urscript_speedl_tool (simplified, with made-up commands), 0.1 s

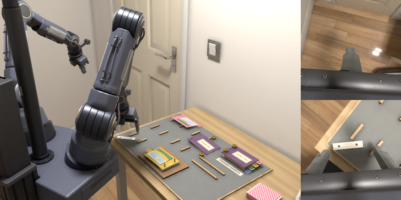R -120 732 1228, 8 93 35, 98 -1 -21, 95. L -373 613 1640, 12 90 41, 70 21 -68, 0. Base. Camera 805, -1 44 90, 100 2 0

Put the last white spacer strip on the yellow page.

right: speedl(in_tool([0.000, 0.000, 0.000, 0.00, 0.00, 0.00]), a=5)
right: rq_move(35)
left: speedl(in_tool([0.000, 0.000, 0.000, 0.00, 0.00, 0.00]), a=5)
left: rq_move(254)
set_base([0.000, 0.000, 0.00])
